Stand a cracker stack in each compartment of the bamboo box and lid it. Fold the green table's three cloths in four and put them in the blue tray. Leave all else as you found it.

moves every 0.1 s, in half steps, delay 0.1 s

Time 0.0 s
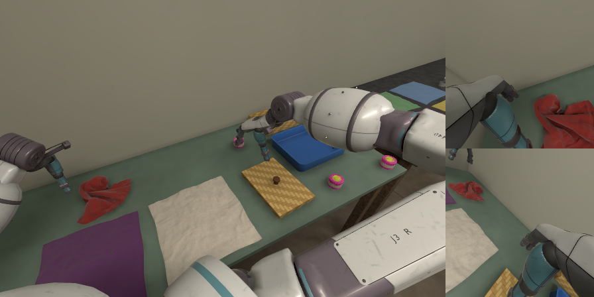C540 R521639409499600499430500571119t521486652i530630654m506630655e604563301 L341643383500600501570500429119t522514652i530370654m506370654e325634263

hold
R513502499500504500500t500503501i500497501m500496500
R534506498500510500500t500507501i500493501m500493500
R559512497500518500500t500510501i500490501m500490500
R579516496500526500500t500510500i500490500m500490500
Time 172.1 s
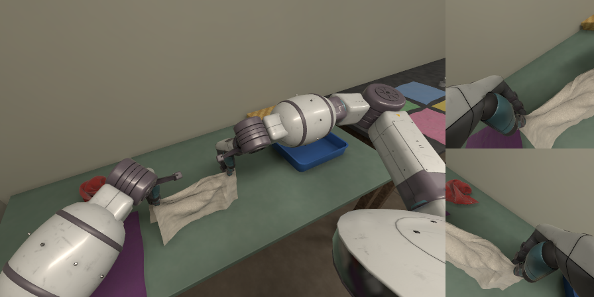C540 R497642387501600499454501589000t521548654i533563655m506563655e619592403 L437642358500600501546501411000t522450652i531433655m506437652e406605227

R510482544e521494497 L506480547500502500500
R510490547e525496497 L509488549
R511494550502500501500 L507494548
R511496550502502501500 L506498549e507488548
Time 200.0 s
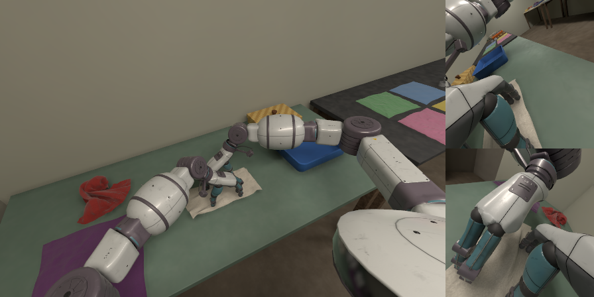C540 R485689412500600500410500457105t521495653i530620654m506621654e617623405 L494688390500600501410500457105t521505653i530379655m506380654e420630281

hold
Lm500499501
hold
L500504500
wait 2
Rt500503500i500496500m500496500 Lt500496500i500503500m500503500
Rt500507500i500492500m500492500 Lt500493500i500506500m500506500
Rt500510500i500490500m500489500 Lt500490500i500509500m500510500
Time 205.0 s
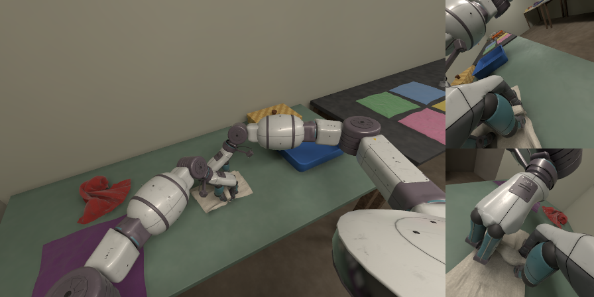C540 R485689412501600500410501457001t522548651i530568653m506571653e616623405 L495688390500600500409500458000t522450651i529430653m506429653e420630281

Rt501517494i499488496m500495499 Lt502483494i500512496m501505498
Ri499488495 Lm501506498
Ri499487495
Rt502518493m501495498 Li500513495
hold
R502494501 L500494500t502482493
R502482501 L498480499
R499462502i499486495 L500462500
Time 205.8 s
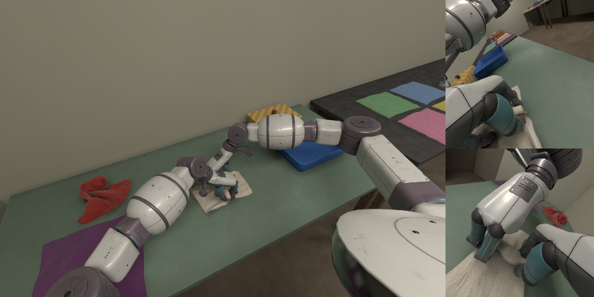C540 R485688412501600500410501457000t522548651i530568654m506569653e617623405 L494687390500600500409500457000t523450652i531430654m506430654e420630281

R498446499e502474501 L501448498m500506497
R501440498t502519493e502468501 L501442498e498466503
R500440500e503472499 L500442500
R502442501499500502500e503476499 L501442503
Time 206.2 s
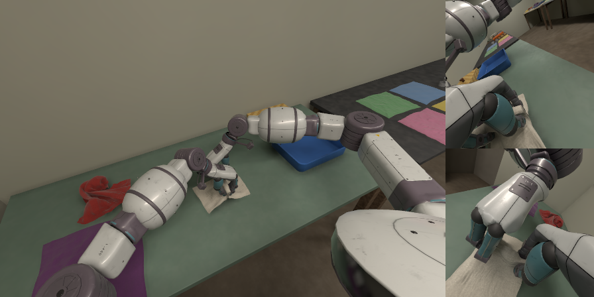C540 R485677412501600500410501457000t522548652i530568654m506569653e617619405 L494676390500600501409500458000t523450652i531430654m506430653e420625281

R501442503m500495498e503476499 L501442503
R504446505e503476499 L504444505
R505444508e503476499 L506444509
R509444513i500485494e503474499 L509444513
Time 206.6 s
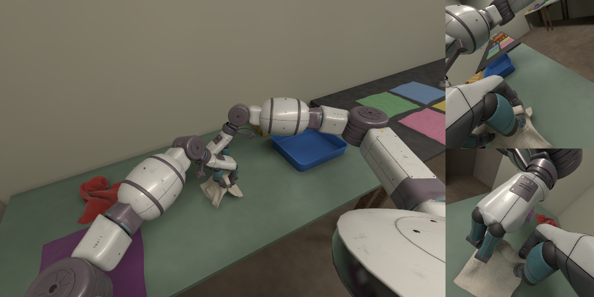C540 R486665413500600500410500457000t522548652i530568654m506568653e618613405 L495664391500600501409500458000t523450652i531430654m506430653e420618282

R512446515 L509446515
R513444518 L513446518
R514448519t501520493i498486494 L514448519
R515450521 L515448521
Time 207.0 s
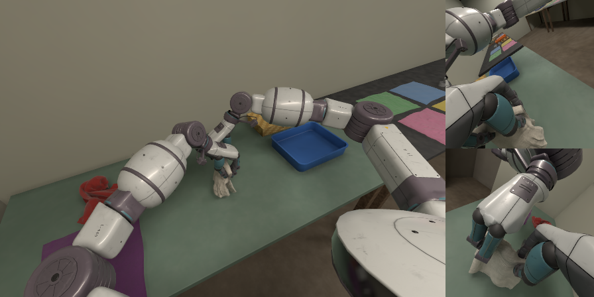C540 R488654416500600500410500457000t523548652i531568654m506568653e619609405 L497653394500600500409500458000t523450652i531430654m506430653e422613286

R515450521e504478498 L513450520e517470525
R513450520i500485494e504476498 L513452520e516468520
R513454518i500484494e501480498 L513452518
R510462514e501486498 L512464515
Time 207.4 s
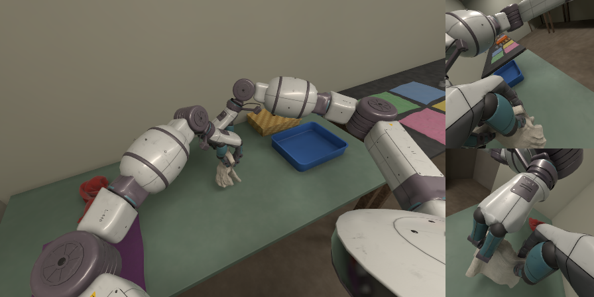C540 R491643421500600500410500457000t523549652i530568654m506567652e620605405 L500642398500600500410500457000t523450652i531430654m506430653e426607291

R508478510m500496499e501488498 L508476510
R503484507t501519493e501490498 L503484507
hold
hold
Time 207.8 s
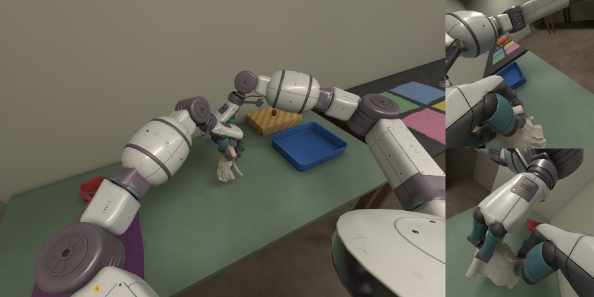C540 R492638423500600500410500457000t523549652i531568655m506566653e620602404 L502637400500600500410500457000t523450652i531430654m506430653e428604293

Rt501520492i498483493m500496498
hold
hold
hold
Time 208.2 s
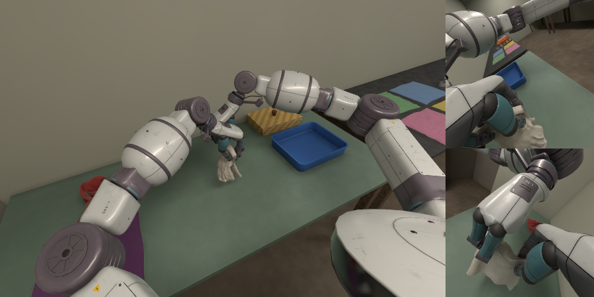C540 R492638423500600500410500457000t522550652i529569655m505566653e620602404 L502638400500600500409500457000t523450652i531430654m506430653e428604293

L500498500
hold
hold
hold
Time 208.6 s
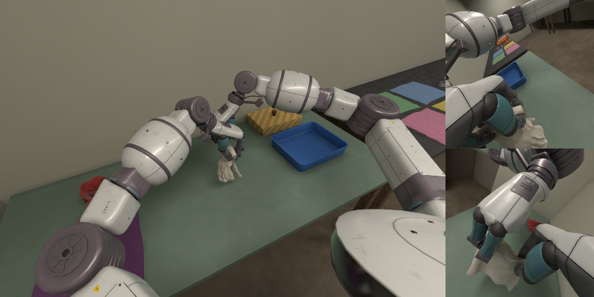C540 R492638423500600500410500457000t521550652i528569655m505566652e620602404 L502637400500600500409500457000t523450652i531430654m506430653e428604293

hold
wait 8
B500498500
B499494500
B498489500
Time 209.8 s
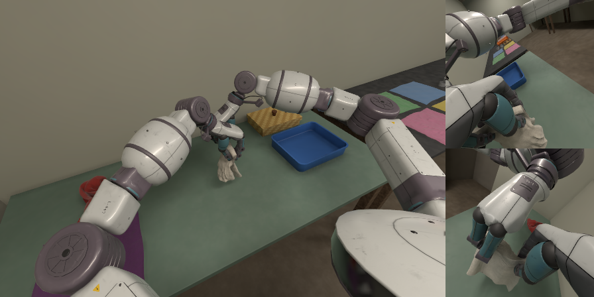C540 R492638423500600500410500457000t521550652i528569655m505566652e620602404 L502637400500600500409500457000t523450652i531430654m506430653e428604293

B498485500
B498480500
B497476500
B496472500
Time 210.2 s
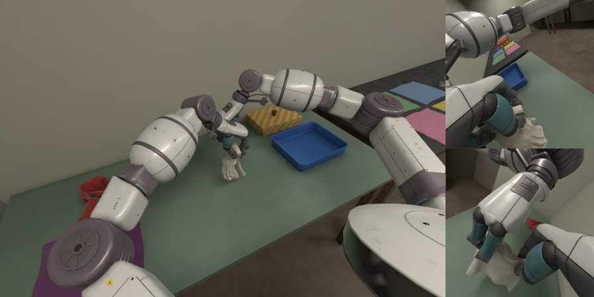C540 R498638425500600500409500457000t521550652i528569655m505566652e625602407 L507637403500600500409500458000t523450652i531430654m506430653e433604296

B496469500
B496467500
B496465500
B495463500
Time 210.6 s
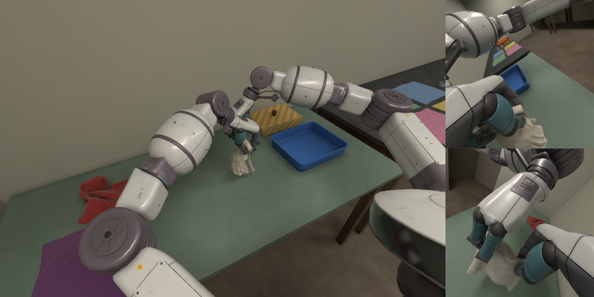C540 R509638431500600500410500457000t521550652i528569655m505566652e637602413 L518637409500600500409500457000t523450652i531430654m506430653e445604302

B495462500
B495461500
B495461500
B495462500
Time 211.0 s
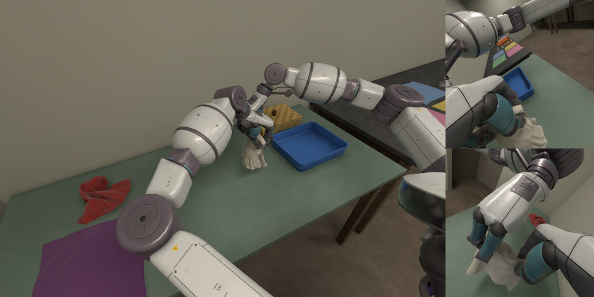C540 R525638440500600500410500457000t521550652i528569655m505566652e655602423 L535637418500600500409500457000t523450652i531430654m506430653e463604312

B495464500
B496465500
B496468500
B496471499
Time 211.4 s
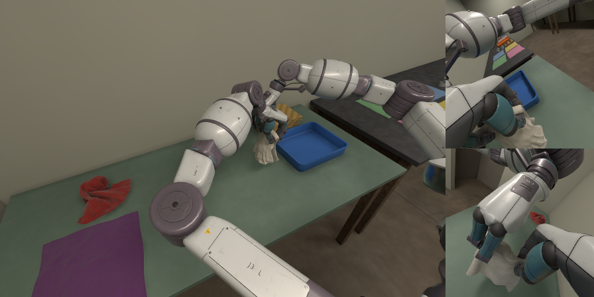C540 R537638446500600500410500457000t521550652i528569655m505566652e665602428 L547637424500600500409500457000t523450652i531430654m506430653e473604317

B496474499
B497477500
B498482501
B499486500
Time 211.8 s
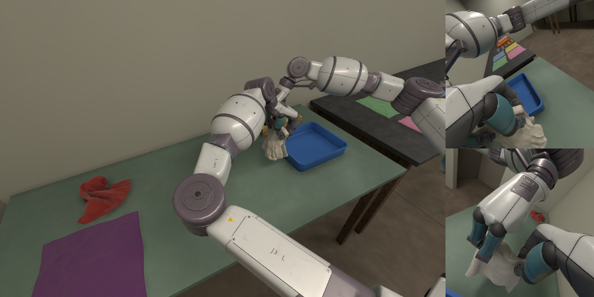C540 R548638452500600500409500458000t521550652i528569655m505566652e675602433 L557637429500600500409500458000t523450652i531430654m506430653e483604323

B499491500
B499496500
hold
hold
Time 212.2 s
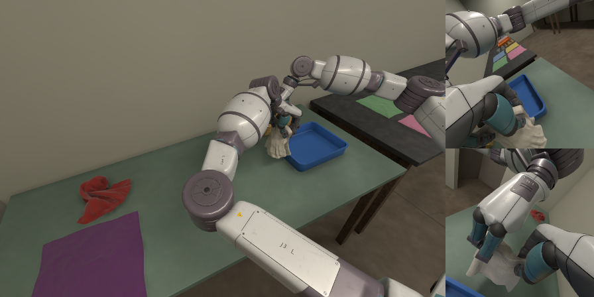C540 R552639454500600500409500457000t521550652i528569655m505566652e679602435 L561637432500600500409500458000t523450652i531430654m506430653e487604325

hold
hold
hold
hold
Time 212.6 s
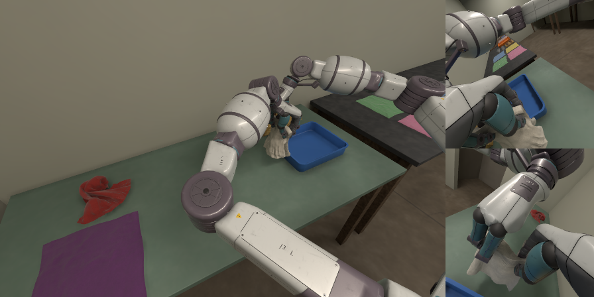C540 R551638454500600500409500457000t521550652i528569655m505566652e679602435 L560637431500600500409500458000t523450652i531430654m506430653e487604324

hold
hold
hold
hold
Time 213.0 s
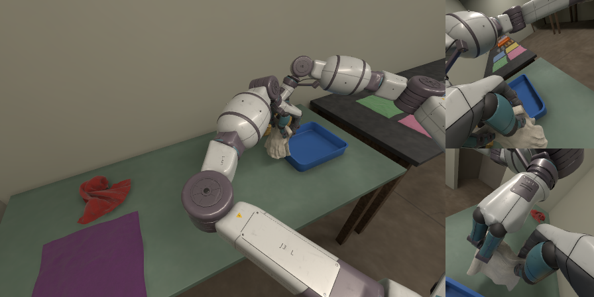C540 R551638454500600500409500458000t521550652i528569655m505566652e679602435 L561637431500600500409500458000t523450652i531430654m506430653e487604324

hold
R512496508 L512496508
R525490513 L524490515
R540486523 L540486523
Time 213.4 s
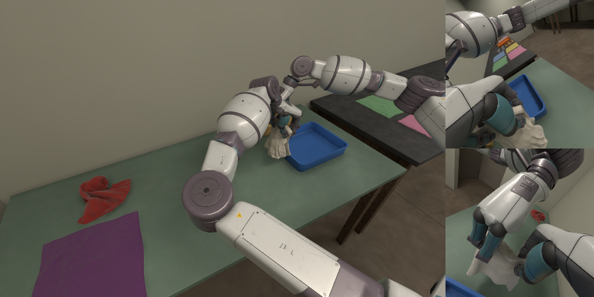C540 R553638454500600500409500457000t521550652i528569655m505566652e680602435 L562637432500600500409500458000t523450652i531430654m506430653e488603327

R551486528 L550486530e531482537
R557490530 L556492531
R557496530e542498494 L557496530
R557504530 L555504528
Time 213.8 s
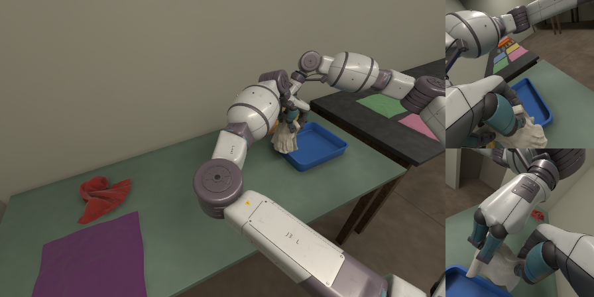C540 R562635459500600500409500457000t521550652i528569655m505566653e686603435 L571635437500600500409500458000t523450652i531430654m506430653e494601333

R556510527 L556510527
R551524524 L551526524
R544538521500500500500 L544538521499500502500e524510525
R527552513499500502500e528522497 L528550516e517514518
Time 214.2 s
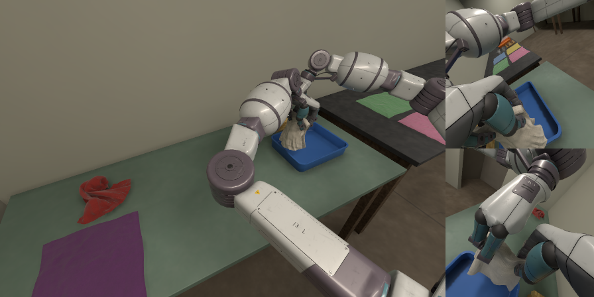C540 R573638465500600500409500458000t521550652i528569655m505566652e695605433 L583637443500600500409500458000t523450652i531430654m506430653e501602340

R516560508e521522497 L515558507499500502500e508516510
R505558503499500502500e513522499 L505560503501500503500e501524503
R502556501499500502500e510524499 L503558499501500503500e499526502
R502544501499500502500e511520498 L503544499499500502500
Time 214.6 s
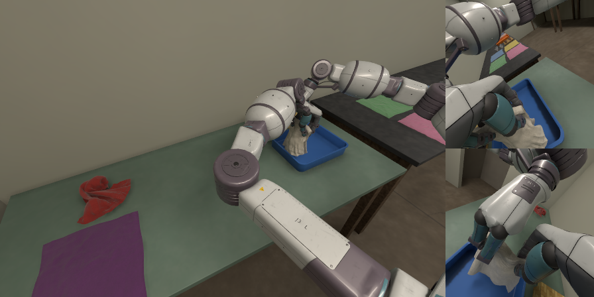C540 R578649467498600499409498458000t521550652i528569655m505566653e699609433 L587648445498600499409498458000t523450652i531430654m506430653e503605343

R502530501e506514499 L502528501
R500514500499500502500e503508499 L500516500
R500504500
hold
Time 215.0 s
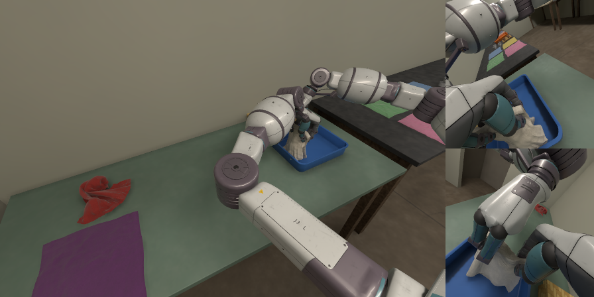C540 R578656467497600498409497458000t521550652i528569655m505566653e701613433 L587655445497600498409497458000t523450652i531430654m506430653e503609344

hold
hold
hold
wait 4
R507506504501500503500 L507504504498500503500
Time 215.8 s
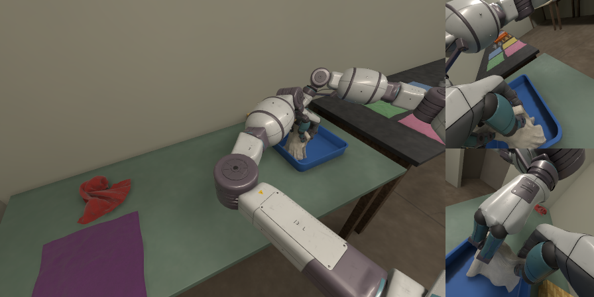C540 R578656467497600498409497458000t521550652i528569655m505566652e701613432 L587656445497600499409497458000t523450652i531430654m506430653e503609344

R515512507498500506500 L515512510498500506500
R525520513496500509500 L526518515496500509500
R531524518494498510500 L531524515495500511500
R533526519494498510500 L532524516495500511500
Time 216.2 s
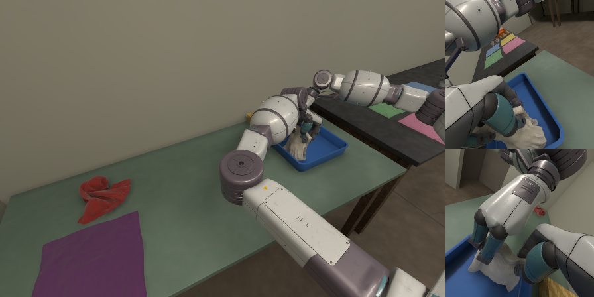C540 R581659469492600497410492458000t521550652i528569655m505566653e704615432 L590658447492600496410491458000t523450652i531430654m506430653e507608347

R532528516495500511500 L532526516495500511500
R531526515495502511500e531516489 L531526515495500511500e541486529
R532526516495500511500 L532526516495500511500
R532528516496500509500 L532526516495500511500
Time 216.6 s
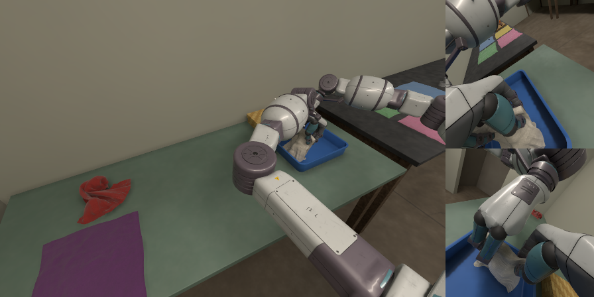C540 R587665472484599493411483458000t521550652i528569655m505566653e710620430 L597664450484598492411483458000t523450652i531430654m506430653e515607353

R531530515496500509500 L534528514496500509500
R531530515494500510500 L531528515496500509500
R531528515494500510500 L529528514496500509500
R532528513496500509500 L529528514496500509500e545516526
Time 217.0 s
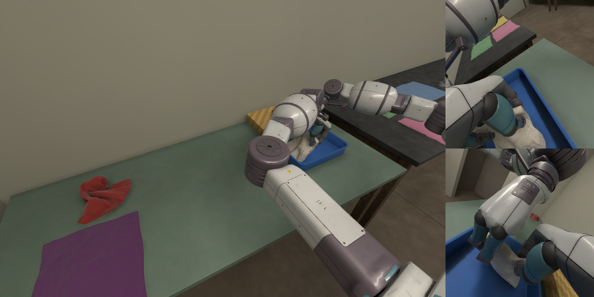C540 R594671475477597489412475459000t521550652i528569655m505566653e715624428 L603670453477597489412475459000t523450652i531430654m506430653e525607359

R530528512497500508500 L529528514496500509500e541528521
R529528514496500507500 L529528514497500508500e541526521
R525528513496500507500 L526526512497500508500
R520520510 L520520510498500506500
